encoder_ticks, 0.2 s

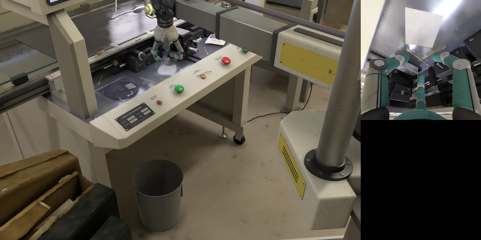R joints -35 187 179 -9 -79 -21, 769 462 812, 25 -2 -97, 53 84 12, 56, tips 0 -36 146, 31 18 147, -31 18 146. Torso joints 571. Camera -555 480 1432, 82 -4 -58, -6 -100 -3
1646,187,179,1942,1150,1814,56,0,-36,146,31,18,147,-31,18,146,571

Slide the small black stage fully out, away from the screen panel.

1652,186,178,1960,1132,1803,56,0,-36,146,32,18,147,-31,18,146,570
